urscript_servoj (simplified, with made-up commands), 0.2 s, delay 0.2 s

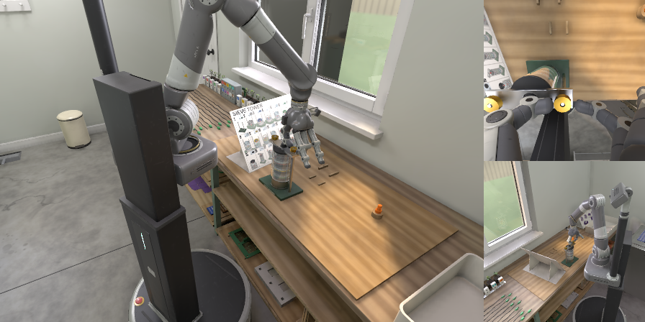R joints 55 12 15 124 -18 51 64, 379 -275 229, 0 0 -100, -41 -91 0, 34, tips 0 -30 158, 30 123 158, 0 27 160, -30 123 158. Torso joints 804. Base. Camera -479 -742 780, 64 55 -53, 65 -76 0
servoj([0.9536, 0.2145, 0.2635, 2.1640, -0.3170, 0.8985, 1.1152])
rq_move(198)
set_thumb([0.000, -0.030, 0.158])
set_index([0.030, 0.123, 0.158])
set_middle([0.000, 0.027, 0.160])
set_ring([-0.030, 0.123, 0.158])
set_torso([0.804])
set_base([0.000, 0.000, 0.0000])

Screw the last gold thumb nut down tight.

servoj([1.0333, 0.2253, 0.3538, 2.1589, -0.3460, 0.9049, 0.3321])
rq_move(199)
set_thumb([0.000, -0.029, 0.158])
set_index([0.030, 0.124, 0.157])
set_middle([0.000, 0.028, 0.160])
set_ring([-0.030, 0.124, 0.157])
set_base([0.000, 0.000, -0.0002])
